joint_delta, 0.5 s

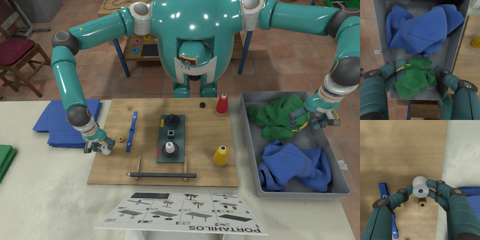R joints 86 76 -88 84 -82 70 -66, 513 -399 870, 1 -1 -100, 3 -100 1, 24, tips 0 -21 145, 12 21 147, -12 20 147. L joints 89 79 -64 89 -81 97 -59, 499 369 1037, 0 0 -100, 0 -100 0, 58, tips 0 38 145, 12 -37 147, -12 -37 147. Torso joints 468. Base. Camera 877 -9 1622, -56 -7 -83, -4 100 -6

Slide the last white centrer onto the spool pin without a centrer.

R575524493675487535667485t500510497i500492497m500493498 L502502501502501501501501t500500500i500500500m500500500 B500500500
